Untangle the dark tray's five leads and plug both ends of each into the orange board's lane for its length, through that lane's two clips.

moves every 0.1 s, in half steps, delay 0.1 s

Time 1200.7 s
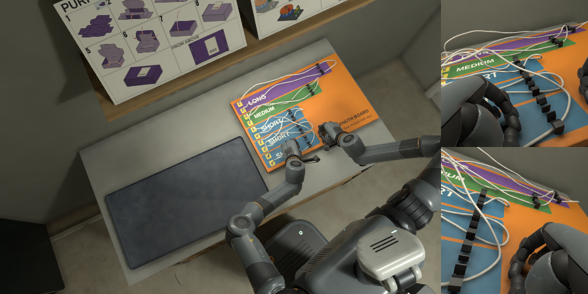C572 R593868383479598497491501600000t517541607i524549608m506545563r486542556e672764340 L564866370540589521548500412000t516458607i524451609m506455563r486457556e502788275

hold
hold
Rt502505498i499496497
Rr500500501
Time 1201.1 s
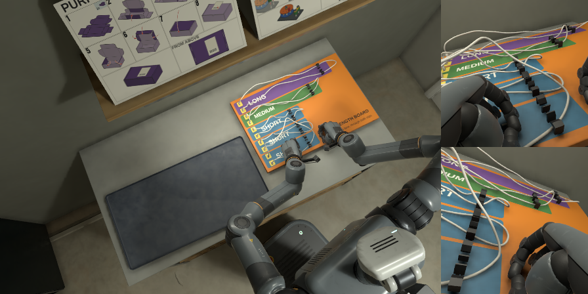C572 R593868383479598497491501600000t516541607i524549608m506545563r486542556e672764340 L564866370540589521548500412000t516458607i524451609m506455563r486457556e502788275

hold
Rt502500500i500500499
Rt501500500m500499502r500500502
Rm500499504r500499503
hold
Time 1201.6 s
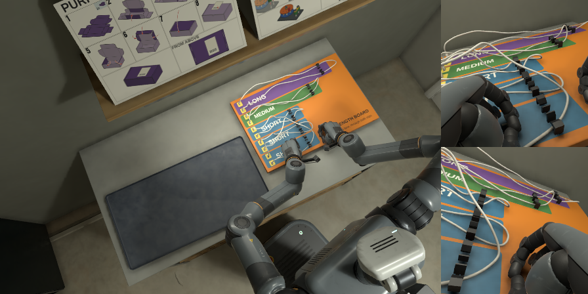C572 R593868383479598497490501600000t516540607i524550608m506545564r486542557e672764340 L564866370540589521548500412000t516458607i524451609m506455563r486457556e502788275

Rt501501499m500500503r500499502
hold
Rr500500501
Ri500499500
hold
hold
hold
Rt501501499
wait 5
